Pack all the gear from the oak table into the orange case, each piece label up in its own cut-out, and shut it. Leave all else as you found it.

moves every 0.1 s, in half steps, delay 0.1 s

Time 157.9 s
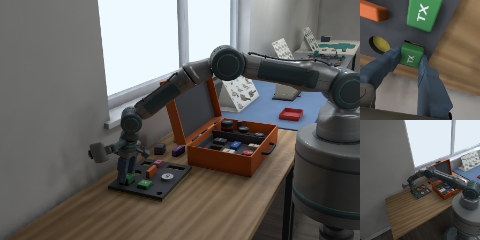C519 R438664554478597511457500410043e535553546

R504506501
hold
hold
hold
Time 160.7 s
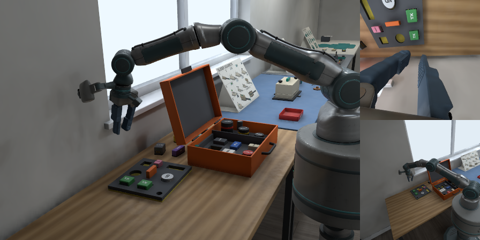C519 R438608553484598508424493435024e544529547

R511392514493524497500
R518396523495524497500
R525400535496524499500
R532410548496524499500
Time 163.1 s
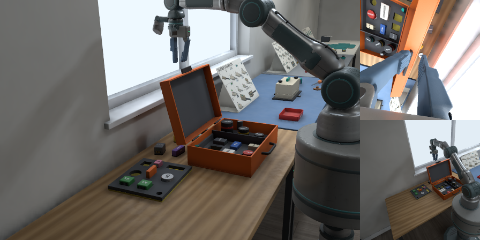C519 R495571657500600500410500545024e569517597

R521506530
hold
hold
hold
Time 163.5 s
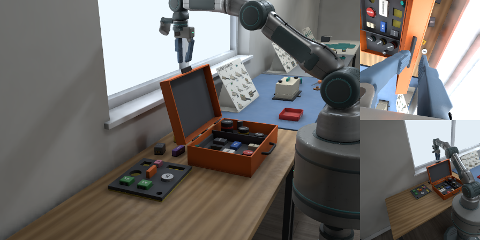C519 R497572661500600500412500548024e570518599

hold
hold
R501500496
hold
hold
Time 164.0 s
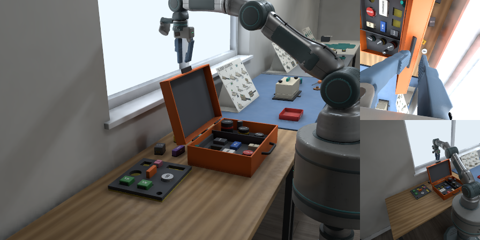C519 R497572661500600500412500548024e570518599

hold
R507520496
R511542495
R513544493
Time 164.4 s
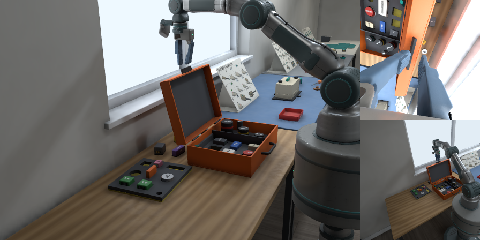C519 R498577660500600500412500548024e571516598

R514528491500500502500
R532504480499500513500
R554480469499500523500
R574470458501498529500
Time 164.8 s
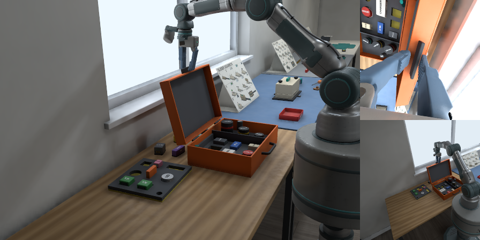C519 R504580657491600500413493548024e581503593

R581474452500498533500
R583482450498496535500
R585488449498494533500
R587494449498494533500
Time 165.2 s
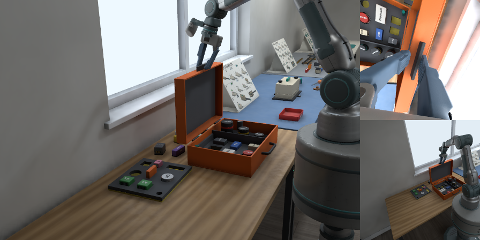C519 R522576646466594499416470546024e604485579

R585498449498492533500
R585506449500492533500
R585514451500490533500
R579520453499488531512
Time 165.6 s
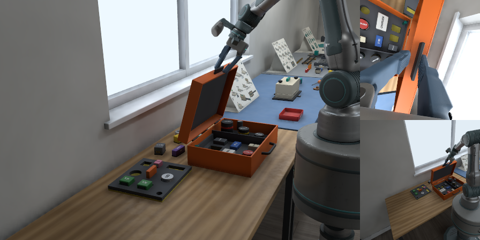C519 R541578635442581496425449542024e621477567

R569522459499488531500
R560522465501488531529
R554520469501486531500
R550522470501486533523
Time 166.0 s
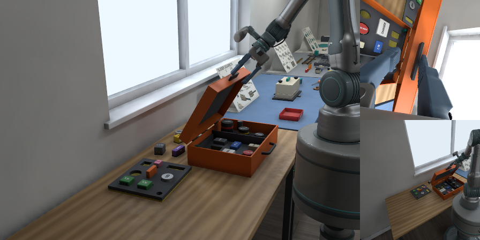C519 R554583628424565491437431535053e627477567

R547526471503484532500
R548538468502484528500
R551554465499484521500
R553568465495484514500
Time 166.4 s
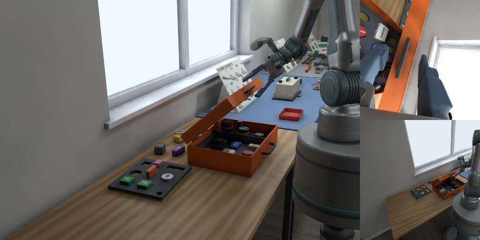C519 R565591621413547483450418528068e629481581

R550578468494484508500
R545586471491482504500
R537590475491482504500
R530594481493484504500
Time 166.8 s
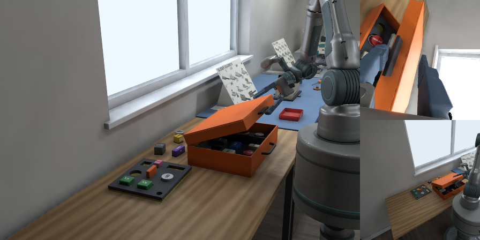C519 R575610615413540471452417528069e632493605

R525596482492484502500
R519586485494486501500
R510570491
R505552495
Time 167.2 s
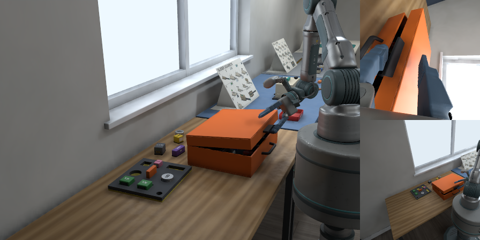C519 R579628613415536462452417528069e635510623

R503538495
R501524498
R501510498
hold
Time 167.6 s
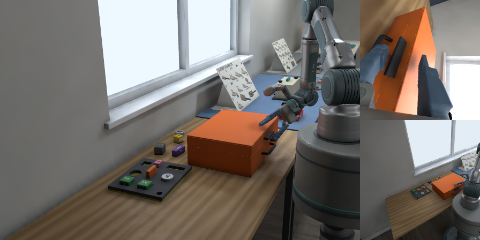C519 R580634613415537462451417527068e635516627

hold
hold
hold
R500498498
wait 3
R534492478
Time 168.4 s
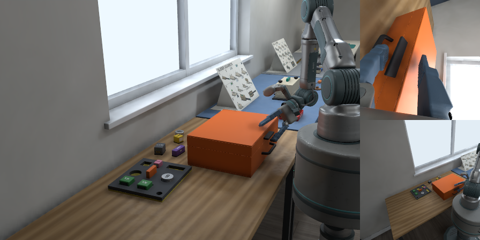C519 R580634613416537462451417527068e635515627

R559480464502500500500
R538448479512498497500
R493420506523494493492
R455418525528492489500
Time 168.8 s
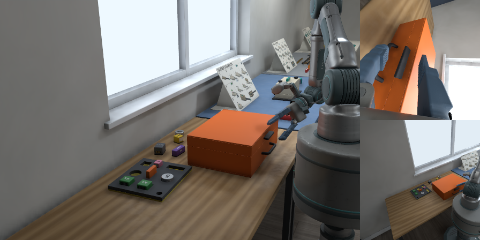C519 R587627609416541464450416522068e639503616

R437430537528490489500
R427450550527490492500
R421464558527492492500
R418478560527492492500
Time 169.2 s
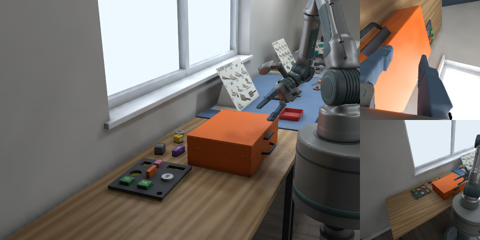C519 R573614619423555468442419500060e626490600

R415486559527490492500
R415494559527490492500
R415498559527490492500
R415500559527490492500
